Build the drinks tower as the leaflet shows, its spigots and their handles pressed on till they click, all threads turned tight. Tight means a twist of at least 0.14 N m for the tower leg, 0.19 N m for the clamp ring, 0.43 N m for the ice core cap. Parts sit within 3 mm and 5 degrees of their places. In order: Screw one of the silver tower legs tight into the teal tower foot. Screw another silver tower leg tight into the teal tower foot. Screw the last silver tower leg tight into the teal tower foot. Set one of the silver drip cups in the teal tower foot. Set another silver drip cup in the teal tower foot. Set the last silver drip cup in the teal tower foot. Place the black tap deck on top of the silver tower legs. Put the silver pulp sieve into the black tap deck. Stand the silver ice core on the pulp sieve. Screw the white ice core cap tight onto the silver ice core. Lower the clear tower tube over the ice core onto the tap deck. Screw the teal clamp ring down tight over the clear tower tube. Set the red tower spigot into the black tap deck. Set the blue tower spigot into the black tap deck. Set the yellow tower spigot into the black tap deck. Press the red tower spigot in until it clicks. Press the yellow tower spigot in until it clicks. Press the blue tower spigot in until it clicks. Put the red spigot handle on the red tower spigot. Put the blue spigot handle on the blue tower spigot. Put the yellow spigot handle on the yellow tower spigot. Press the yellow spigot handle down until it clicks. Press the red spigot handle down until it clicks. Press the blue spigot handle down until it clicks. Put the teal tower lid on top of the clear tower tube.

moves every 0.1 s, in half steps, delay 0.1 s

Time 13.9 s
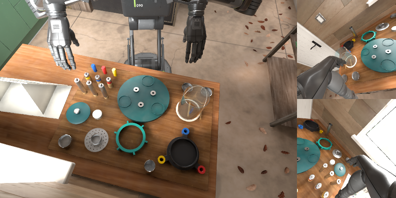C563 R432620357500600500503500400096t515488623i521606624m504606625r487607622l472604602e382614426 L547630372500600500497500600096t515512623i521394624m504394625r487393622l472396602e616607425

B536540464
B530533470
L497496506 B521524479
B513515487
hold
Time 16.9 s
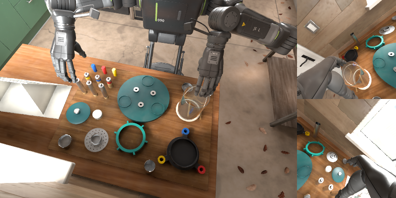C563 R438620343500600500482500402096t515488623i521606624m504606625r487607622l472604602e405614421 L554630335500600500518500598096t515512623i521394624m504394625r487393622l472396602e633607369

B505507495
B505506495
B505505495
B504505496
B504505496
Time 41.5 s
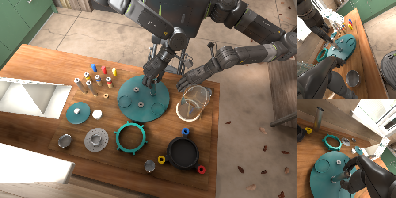C563 R511655348500600500423500436029t515525624i524568626m507568626r490541560l478540554e466572387 L557672358500600500598500519096t515512623i521394624m504394625r487393622l472396602e656627380

R497498504500380500500r500500502l501498503
R497498504500380500500r500500502e389522547
R497498504500380498500r500500502l501499502
R498498502500384498500r500500502l500500501e411528550
R496500501500398498500r500500502l500501501
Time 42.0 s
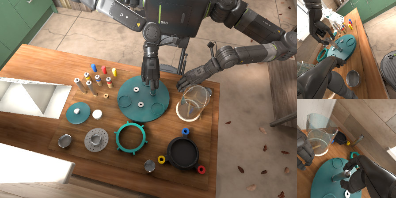C563 R511655348500600501513501401028t515525624i523568626m507568626r490541564l479538558e441575397 L557672358500600500598500519096t515512623i521394624m504394625r487393622l472396602e656627380

R498498500500414498500r500500502e459518528
R498498500500426498500l500501501
R500496498498426498500e463554502
R498498500498426500500e461578492
R498498502500424500500
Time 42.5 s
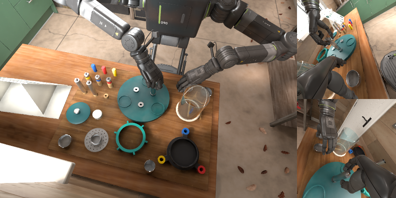C563 R511655348500600500574500433028t515525624i523568626m507568626r490541566l478539559e429582402 L557672358500600500598500519096t515512623i521394624m504394625r487393622l472396602e656627380

R498498502500422500500
R500498502500412500500
R500500502500402500500
R500498500500390500500e542560442
R502498500500382498500e561542435
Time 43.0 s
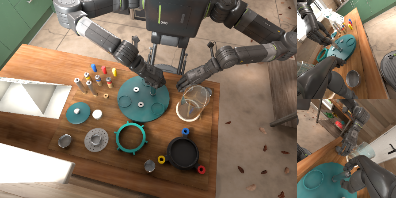C563 R510655348499600500600501498028t515525624i523568626m507568626r490541566l478539559e426601396 L557672358500600500598500519096t515512623i521394624m504394625r487393622l472396602e656627380

R502498500500378498500
R502498502500378500500e590518434
R500498502498378500500
R500498502498382500500e595498451
R500500502500418502500
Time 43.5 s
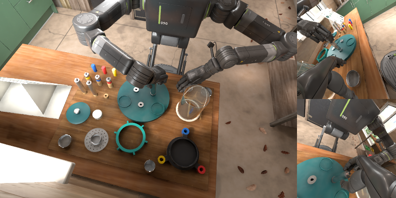C563 R511655347501600500564499577028t515525624i523568626m507568626r490541566l478539559e445609381 L557672358500600500598500519096t515512623i521394624m504394625r487393622l472396602e656627380

hold
hold
hold
hold
R498498502500508500500t500505500i500494500m499494500
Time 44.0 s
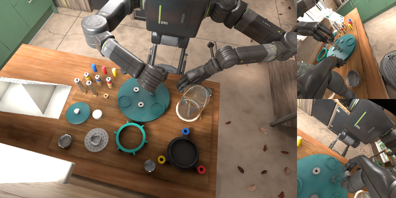C563 R511655347500600500533500595028t515525624i523568626m507568626r490541566l478539559e453608377 L557672358500600500598500519096t515512623i521394624m504394625r487393622l472396602e656627380

R498498502500520500500t500510500
R498498502500548500500t500507500i500493499m500494499
R498498502498574500500t500499500i500498499m500498499e441498529
R496498501498598500500t501508497i499494498m500494497r500500499
R496498501498610500500t502519493i498490497m499489496r500500497l501500497e412488556
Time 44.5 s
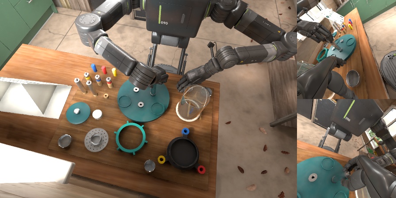C563 R511655347500600500564500577019t515530625i524563625m506564626r490541566l478539559e447609380 L557672358500600500598500519096t515512623i521394624m504394625r487393622l472396602e656627380

R496498501500616500500t503526490i498486496m499486494
R498498502500614500500m499486494r500500497e425472565
R498498502498590498500i498486495m500486494r500500497l501501498
R498496502498562498500l501501498
R498498502498544500500r500500497l500500498e482474525
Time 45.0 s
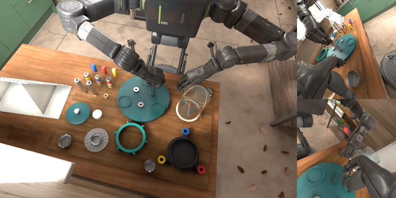C563 R511655348500600500600500508015t515532624i524562626m506563625r490541562l479539556e429604393 L557672358500600500598500519096t515512623i521394624m504394625r487393622l472396602e656628380

R498498502500538500500t504524491l500500498
R498496502500536500500r500501497l500500498
R498498502500538500500e493464519
R498498502498546502500r500501498l500501498
R498498502498560502500e506430525
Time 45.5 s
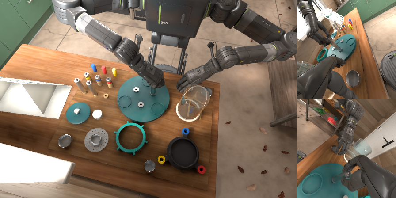C563 R511655348500600501597500474015t515532624i525562625m507563625r490541558l479540553e425598398 L557672358500600500598500519096t515512623i521394624m504394625r487393622l472396602e656627380

R495498503500570500500
R495498503500574500500r499501499l500501499
R498498502500574500500
R497498504500572502500e525464498
R498498502500576502500e517498483
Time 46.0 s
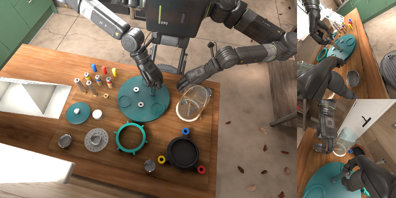C563 R511655348500600500565500424015t516532624i525562625m507563625r490542556l478542551e429581403 L557672358500600500598500519096t515512623i521394624m504394625r487393622l472396602e656627380

R498498502500586500500
R498498502500598500500
R498498502498608502500
R498498502500614502500e599464451
R498498502500618502500
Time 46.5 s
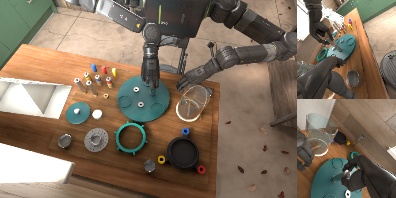C563 R511655348500600500493500400015t516532624i525562625m507562625r490542556l478542551e439577396 L557672358500600500598500519096t515512623i521394624m504394625r487393622l472396602e656628380

R496498501500620500500e611480455
R496498501498620500500
R496498501500620500500
R496498501500620502500e585516465
R498498502502614500500
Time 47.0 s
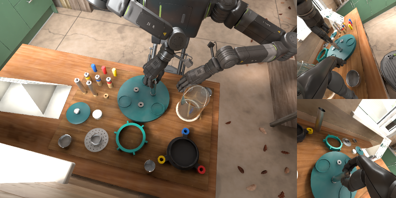C563 R511655348501600500413500451015t516531624i525561625m507561625r490542556l478542551e464574386 L557672358500600500598500519096t515512623i521394624m504394625r487393622l472396602e656627380

R498496502500578500500
R496496501500536500500t504526490m499489495r500501499
R495496503500510500500
hold
hold
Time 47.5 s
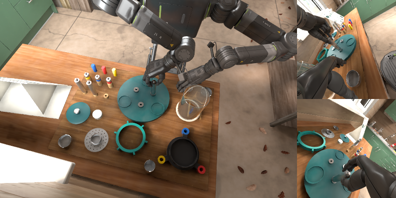C563 R511655348500600500400500494015t516531624i525561625m506561625r490543556l478542551e473577382 L557672358500600500598500519096t515512623i521394624m504394625r487393622l472396602e656627379

R498498502
hold
hold
hold
R498498502500500500500
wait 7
R497498504500490500500t502522491i497489496m500491496
R495496503500478500500t501510497i499495498m500496498
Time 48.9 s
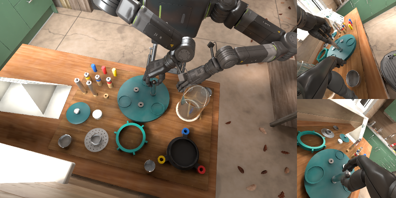C563 R511655348500600500400500494015t516531624i524561625m506561625r490543556l478542550e473577382 L557672358500600500598500519096t515512623i521394624m504394625r487393622l472396602e656627380

R495496503500452500500t500499500i501500500m500501500
R495496503500426500500i501501500
R497498504500402498500t499499500i500502500m500502500e443482525
R497498504500390498500t499499500i500503500m500503500
R497498504500384500500t499497500i500505500m500505500r500500501
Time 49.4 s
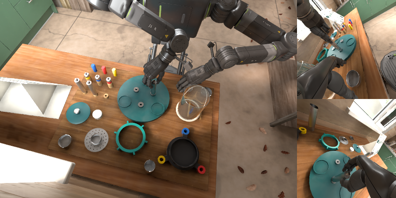C563 R511655348500600500418500443020t517528624i525563625m506563625r490543556l478542550e466575385 L557672358500600500598500519096t515512623i521394624m504394625r487393622l472396602e656627380

R497498504500382500500t499497500i499504500r500499502l500499501e402508541
R500498502500382500500t499498500m500503500r500498506l501498505
R500498502500382498500r500499504l500499504e392526551
R499498504500382498500t499500500r500499506l501499506
R497498504500386498500r500499505e419528550
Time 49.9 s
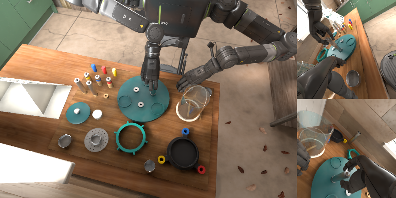C563 R511655348500600501501501400028t516525625i524568625m506568625r490541561l478540555e442577394 L557672358500600500598500519096t515512623i521394624m504394625r487393622l472396602e656628380

R498498502498400498500r500498503l501499504
R498498500498414498500r500500502l500500502e459524526
R500498500500422498500r500500501l500500501
R500498500500424498500e468560499
R500496500500422498500
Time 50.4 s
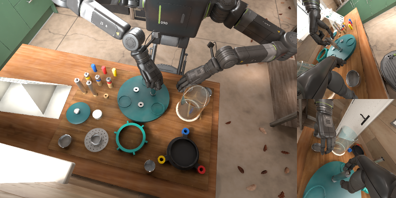C563 R510655348500600501570501429028t515525625i524568625m506568625r490540566l479539559e428584402 L557672358500600500598500519096t515512623i521394624m504394625r487393622l472396602e656627380

R498498502500420500500
R498498502498414500500
R500498502498404500500
R500498502500396500500
R502498500500388500500e554544440
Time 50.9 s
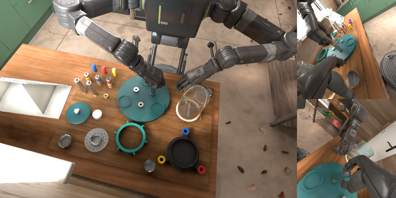C563 R510655348500600500600500492028t515525625i524568625m506568625r490540566l479539559e425602396 L557672358500600500598500519096t515512623i521394624m504394625r487393622l472396602e656628380

R502498500500384498500
R502498500500380498500e588518431
R500498502500380500500
R500498502498382502500e599502443
R500498502498400502500
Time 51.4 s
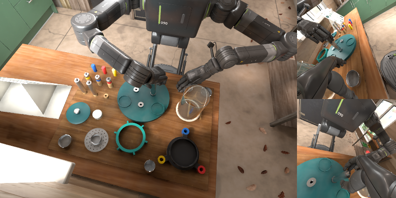C563 R511655347501600500563499577028t515525625i524568625m506568625r490540566l479539559e443609382 L557672358500600500598500519096t515512623i521394624m504394625r487393622l472396602e656627380

R500498502500440502500
hold
hold
hold
R497498504498510500500t500503500i500498500m500498500
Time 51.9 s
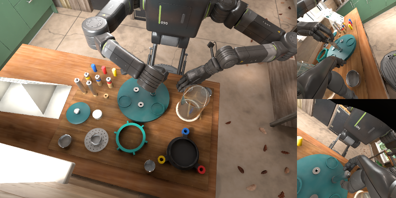C563 R511655347500600501532499595028t515525625i524568625m506568625r490540566l479539559e454610377 L557672358500600500598500519096t515512623i521394624m504394625r487393622l472396602e656627380

R499498504498522500500t500508500i500493500m500493500
R497498504500548500500t500503499i500498500m500499500e463498516
R498500502500574500500t501511497i499495499m500495498r500500499l500500499
R495498503500596500500t502520493i498492497m500492496r500500497l501500497e422492544
R497498504500610500500t502523492i498489496m500489496
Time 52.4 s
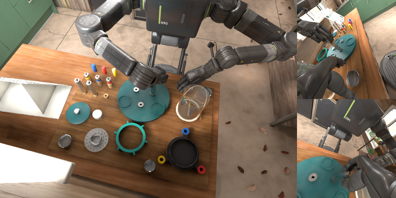C563 R511655347500600500564500577018t515531624i524564625m506564624r490540565l478539559e447610379 L557672358500600500598500519096t515512623i521394624m504394625r487393622l472396602e656627380

R497498504500616500500t503523492i498488496m500489496r500500497l501501497e415480563
R497498504498620500500r500500497l501500498
R497498504498616500500l500500498e436454567
R499498504498614500500t504522491r500500497l500500498e455434562
R500498502498600500500l500500498e480420549
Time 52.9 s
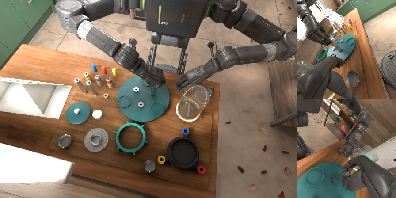C563 R510655348499600500600501492016t514533624i523563625m506564625r490540560l479540555e428604394 L557672358500600500598500519096t515512623i521394624m504394625r487393622l472396602e656627380

R498498502498588498500m499489495r500501497l500501498
R498498502500580498500
R498498502500576500500e528420517
R500498502500576502500r500501499l500501499e528442505
R498498502500576502500
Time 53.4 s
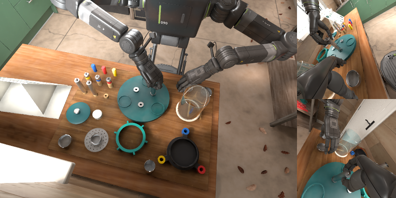C563 R511655348500600500571500430015t515533623i523564625m505563624r490541557l479541552e427586402 L557672358500600500598500519096t515512623i521394624m504394625r487393622l472396602e656627380

R498498502500582500500
R498498502498592500500t503521492i498487496r499501499l500501499
R498498502498602500500
R498498500500612500500
R498498500500616500500e603468450
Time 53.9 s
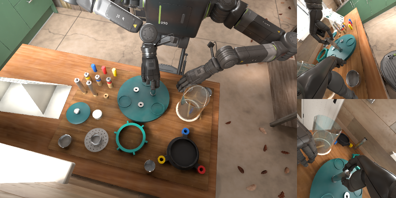C563 R511655348500600500513500401015t516533623i524564625m505562624r490542556l478542551e437578397 L557672358500600500598500519096t515512623i521394624m504394625r487393622l472396602e656628380

R498498500500618502500
R498496502500620502500e610482457
R498498502500620500500
R496498501500620500500e589508466
R496498501500620500500t502523492m501492497r500501500
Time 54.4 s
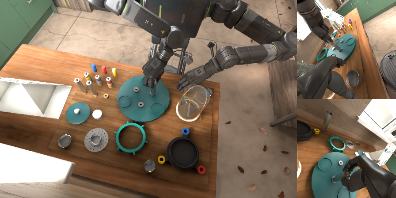C563 R511655348500600500420500441015t516532623i524563625m505561624r490542556l478542551e462573387 L557672358500600500598500519096t515512623i521394624m504394625r487393622l472396602e656628380

R496496501500602500500
R498496502502562500500
hold
R495498503500506498500
hold
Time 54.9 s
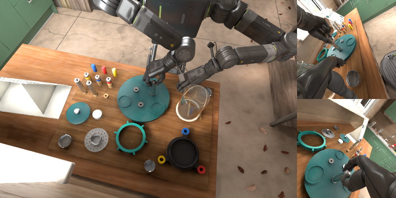C563 R511655348499600500400499493016t515532624i524562625m506562624r490543556l478542551e473577382 L557672358500600500598500519096t515512623i521394624m504394625r487393622l472396602e656628379

hold
R498498502500500500500
hold
hold
hold
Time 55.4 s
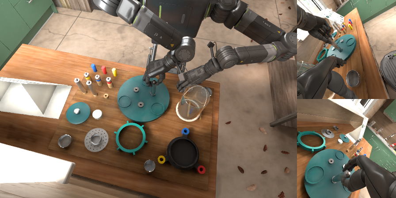C563 R511655348499600499400499494015t515532624i524562625m506562624r490543556l478542551e473577382 L557672358500600500598500519096t515512623i521394624m504394625r487393622l472396602e656628379

R498498502500500500500
hold
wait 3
R495498503502490498500t502513496i499494498m500495498
R495498503503478496500t500501500i500499500m500499500
R495498503502452498500t500499500i500501500m500501500
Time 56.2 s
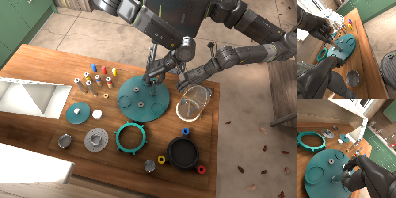C563 R511655348499600499400499492016t515531624i524562625m506562624r490543556l478542551e473577382 L557672358500600500598500519096t515512623i521394624m504394625r487393622l472396602e656628380

R495498503502426498500t499499500i500502500m500502500
R497498504500402498500t499499500i500502500m500503500
R497498504500390498500t499499499i500503500m500503500e424486532
R497498504500382498500t500498499m500503500
R497498504500382500500t500498499e400504542
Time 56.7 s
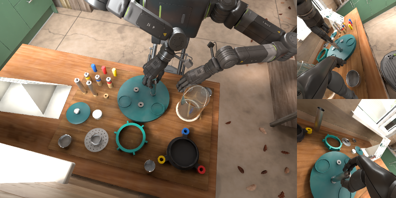C563 R511655348500600500424500435022t515528624i524565625m506565625r490543556l478542551e462574386 L557672358500600500598500519096t515512623i521394624m504394625r487393622l472396602e656628380

R500500502500382500500t500498500r500499502l500499501
R498500502500382500500i500501500m500501500r500497503l500499502e395528550
R498500502500384498500m500501501r500498506l501498505
R498498502500388498500r500500505l501499503e421526550
R498498502500400498500i500501500r500500503l501498505
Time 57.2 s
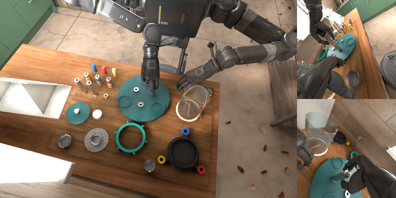C563 R511655348499600500512500401027t514525624i524567625m506567625r490540560l478541553e437579397 L557672358500600500598500519096t515512623i521394624m504394625r487393622l472396602e656628380

R498496500500416498500r500500502
R500496500500424498500r500500502
R500496500500424498500r500500502l500500502e468560499
R500498502500422498500r500500502
R498500502500420498500
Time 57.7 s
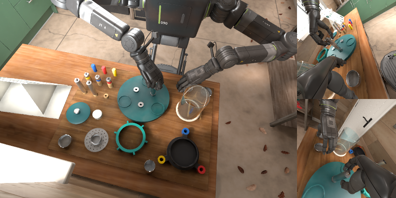C563 R511655348500600500575500434028t514525624i524568625m506568625r490541564l478539558e427587402 L557672358500600500598500519096t515512623i521394624m504394625r487393622l472396602e656628380

R498498502500414500500t501500501r500500501
R500498502500406500500
R502498502498396500500
R502498500498388498500e557546436
R500498500500382500500
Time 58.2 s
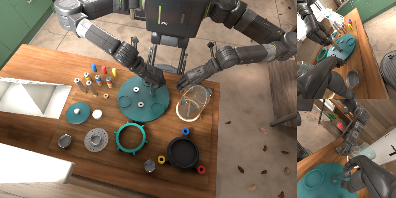C563 R510655348500600500600500501028t515525625i524568625m506568625r490540566l478539559e427605394 L557672358500600500598500519096t515512623i521394624m504394625r487393622l472396602e656628380

R500498500500380500500e586518433
R500498502500380500500
R502498502500380500500e598502445
R500498502500402502500
R500498502500442502500
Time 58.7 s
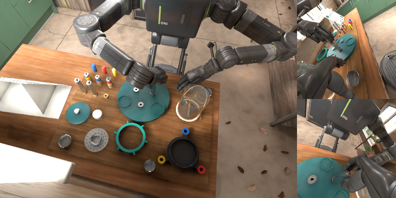C563 R511655347501600500555499584028t515525625i524568625m506568625r490540566l478539559e447610379 L557672358500600500598500519096t515512623i521394624m504394625r487393622l472396602e656628380

hold
hold
hold
R498498502498510502500t500503500i500499500m500497500
R500498502498522502500t500506500i500493500m500495500
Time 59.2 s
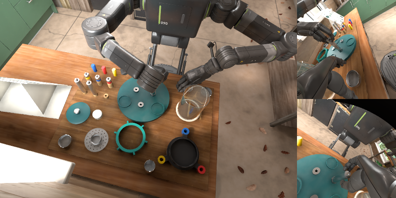C563 R511655348500600501532499595028t515525625i524568625m506568625r490540566l478539559e453610377 L557672358500600500598500519096t515512623i521394624m504394625r487393622l472396602e656628380

R498498502498548500500t500506500i500490501m500495500e461498518
R498500502500574500500t500506500i500495500m500494500
R495500503500596500500t500501500i500500499m500497500e422496544
R497498504500610500500t501511497i499494498m500495498r500500499l501500499
R497498504498618500500t503521493i498489497m500490495r500500497l501500497e412480565
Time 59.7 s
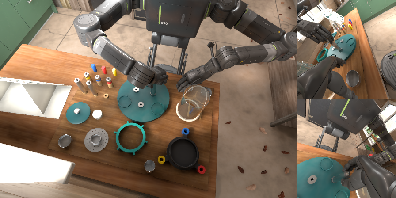C563 R511655347499600500570500571018t514530625i524563626m506563626r490540566l478539559e443610381 L557672358500600500598500519096t515512623i521394624m504394625r487393622l472396602e656627380

R498498502498620500500t504528489i497485496m499486493
R498498502498616498500i497486495r500500497l501500497e434458566
R498498502498612498500m499486493r500500497l501501498e455432562
R498498502498602498500l501501498
R498496502498590500500r500500497l500500498e498414538
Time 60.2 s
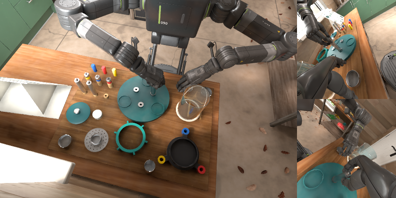C563 R511656348499600501600501493015t515532624i524561626m506563626r490540562l479539556e426601396 L557672358500600500598500519096t515512623i521394624m504394625r487393622l472396602e656628380

R498498502498580500500
R498498502498576500500r500501497l500500498
R498498502500574500500e525446506
R498498502500576500500e525468494
R498498502500584502500r500501498l500501499
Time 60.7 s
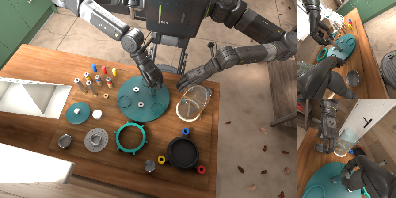C563 R511655348500600500567500426015t515532624i524562626m506563625r490541558l479540553e428583402 L557672358500600500598500519096t515512623i521394624m504394625r487393622l472396602e656627380

R498496502500592502500
R498498502500602502500
R498498502498610500500t503525490r499501499l500501499e589466454
R498496502498616500500
R496496501500620500500e611472455
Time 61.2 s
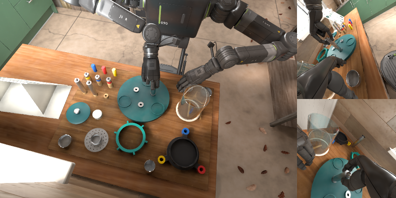C563 R511656348500600501505501400015t516532624i524562626m506562625r490542556l478541552e442577395 L557672358500600500598500519096t515512623i521394624m504394625r487393622l472396602e656628380

R496496501500618502500
R497496504500618502500
R497496504500618502500e589510464
R497496504500620500500
R497496504500602500500
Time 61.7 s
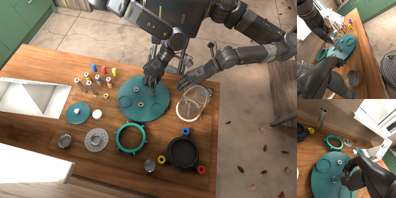C563 R511656348500600500414500449015t516531625i524561626m506562625r489543556l478542551e466574385 L557672358500600500598500519096t515512623i521394624m504394625r487393622l472396602e656628379

R497496504500562500500
hold
hold
hold
R499498504500500500500
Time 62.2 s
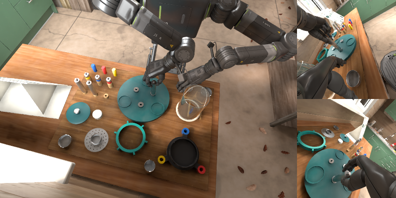C563 R511656348500600500400500494015t516531625i524561626m506562625r489543556l478542551e473577382 L557672358500600500598500519096t515512623i521394624m504394625r487393622l472396602e656628379

hold
hold
hold
R497496504500488500500t501519494i498490497m500491497
R497496504500476500500t500506498i499497499m500497499
R497496504500450500500t500499500i500501500m500501500
